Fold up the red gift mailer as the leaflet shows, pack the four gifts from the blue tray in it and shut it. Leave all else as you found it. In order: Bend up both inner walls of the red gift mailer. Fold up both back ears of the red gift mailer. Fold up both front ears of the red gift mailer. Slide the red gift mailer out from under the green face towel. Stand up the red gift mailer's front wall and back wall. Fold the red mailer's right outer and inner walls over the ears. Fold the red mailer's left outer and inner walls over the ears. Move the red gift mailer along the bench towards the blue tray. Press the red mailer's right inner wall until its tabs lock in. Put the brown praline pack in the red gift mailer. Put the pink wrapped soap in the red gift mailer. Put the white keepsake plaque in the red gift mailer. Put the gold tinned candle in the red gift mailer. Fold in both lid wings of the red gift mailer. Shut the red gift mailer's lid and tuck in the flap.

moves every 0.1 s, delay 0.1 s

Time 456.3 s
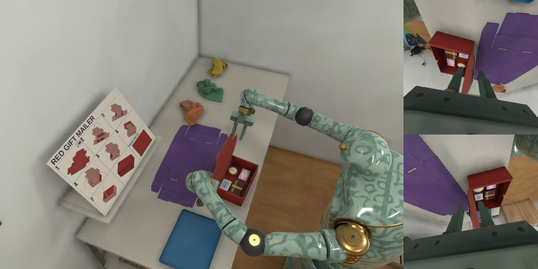C548 R542785501475582448590500457033e625760516 L511785436525582551410500543034e545750354

hold
hold
hold
hold
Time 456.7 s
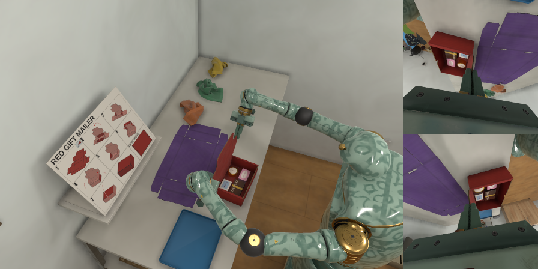C548 R542786501475582448590500456002e625760516 L511785436525582551410500543002e545750354

hold
R501500499500501500500 L501500500500499500500
R503500498500507500500 L504500499500492500500
R505501496501515501500 L507501498500485500500
R507501495501519501500 L509501497500482500500
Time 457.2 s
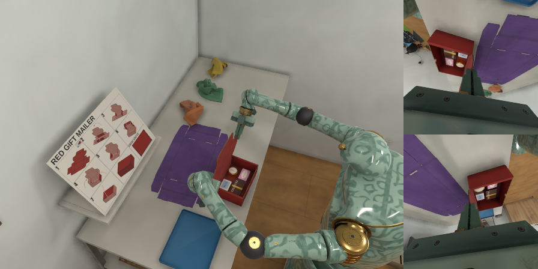C548 R543786500472582450587500450002e626761518 L512785436521582553407500536002e545751352

R507501494500519500500 L509501498500481500500
R506501494500519499500 L508501499500481499500
R505501494500520499500 L508501499500481499500
R505501494500520500500 L509501500500481499500
